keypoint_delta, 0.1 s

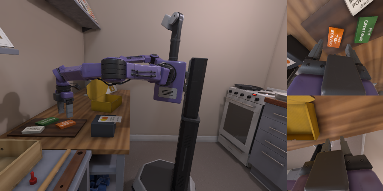R -203 206 1289, 0 100 0, -1 0 100, 34. L -402 295 698, 0 100 0, -83 0 56, 75. Base. Camera 377, 2 23 97, 100 -7 0

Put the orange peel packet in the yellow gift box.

R500500500 L500517499500500499501500502
